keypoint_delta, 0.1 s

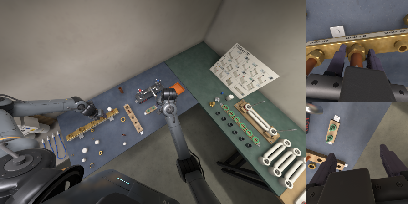R 82 713 237, 0 100 0, 93 0 -37, 94. L -426 866 204, 1 100 0, -97 1 -24, 46. Base. Head 22 69. Camera 944, 0 93 36, 100 0 0

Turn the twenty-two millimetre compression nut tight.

R500500500 L500500500515500472485500528 B500500500 E501500
